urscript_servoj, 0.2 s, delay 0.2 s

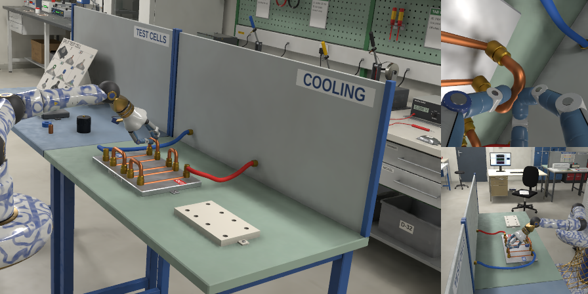R joints -80 87 -95 76 95 51 -6, 644 419 88, 69 14 -71, 70 8 71, 6, tips 0 -13 145, 9 8 143, -1 8 145. Torso joints 509. Base. Camera -18 -1447 679, 43 86 -29, 90 -42 8
servoj([-1.4015, 1.5196, -1.6662, 1.3285, 1.6637, 0.8960, -0.1053])
rq_move(244)
set_thumb([0.000, -0.013, 0.145])
set_index([0.009, 0.008, 0.143])
set_middle([-0.001, 0.008, 0.145])
set_torso([0.509])
set_base([0.000, 0.000, 0.0000])

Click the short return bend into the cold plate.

servoj([-1.3972, 1.5303, -1.6901, 1.3233, 1.6751, 0.9218, -0.1028])
rq_move(200)
set_thumb([0.000, 0.014, 0.126])
set_index([-0.020, -0.012, 0.117])
set_middle([0.028, -0.016, 0.112])
set_torso([0.512])
